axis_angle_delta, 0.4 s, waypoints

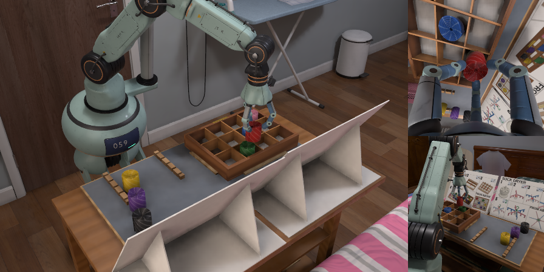R 487 264 147, 0 -1 -100, 97 -25 0, 43, tips 0 -29 146, 27 15 146, -25 14 146. Base. Camera 1299 -524 869, -67 48 -56, 59 80 -1

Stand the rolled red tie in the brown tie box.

position: -0.1 11.2 -0.7; rotation: 0.96 -0.23 0.13 0.5; gripper: 2.8; thumb: 0.0 0.8 -0.2; index: -1.1 -0.6 -0.4; middle: 1.0 -0.4 -0.3
